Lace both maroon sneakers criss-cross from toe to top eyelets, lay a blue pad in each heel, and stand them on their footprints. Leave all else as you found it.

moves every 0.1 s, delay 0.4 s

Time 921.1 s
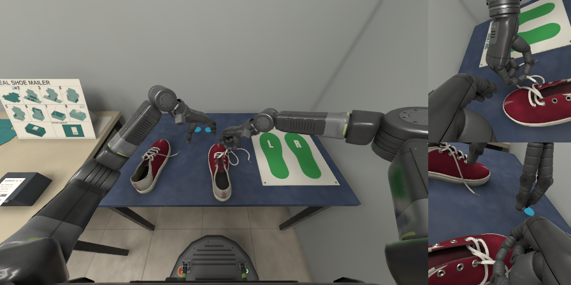C549 R515627348484597481422499563000t518539607i519551609m507544568r490541560l478541555e603555301 L488610351504600492412500452096t515512623i521395624m504394625r488394621l472396602e418595293 E500546

R505505499490511512500e509519492 L507510457515512504500
R505505500490509512500 L506511457515512504500
R503504500491504511500 L506512458515512504500
R501504500493500509500 L506513457515512505500
R499502500496498505500 L506514458515512505500
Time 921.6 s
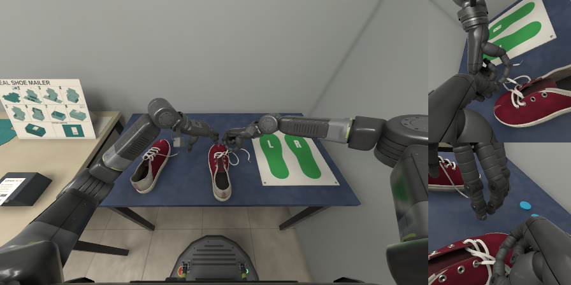C549 R517629348469591473432499573000t518539607i519551609m507544568r490541560l478541555e606558299 L490614339499600509407502463096t515512623i521395624m504394625r488394621l472396602e413600288 E500546

L505516462515511504500
L503525480510508503500
L501533498505504501500
L499533509
L498526510
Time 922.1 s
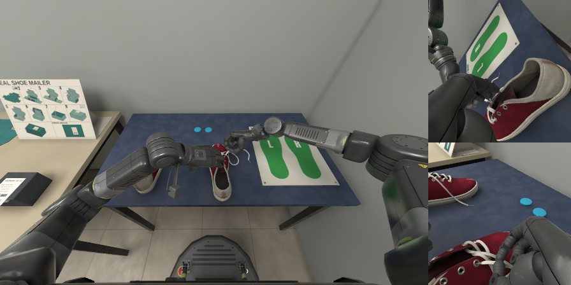C549 R517631349455582463435499576000t518539607i519551609m507544568r490541560l478541555e608569296 L494621319495593535401501484096t515512623i521395624m504394625r488394621l472396602e406606278 E500546

L499520509
L499518508
R498501497499501501500 L499511505
R497503497497502502500
R498504496495506503500
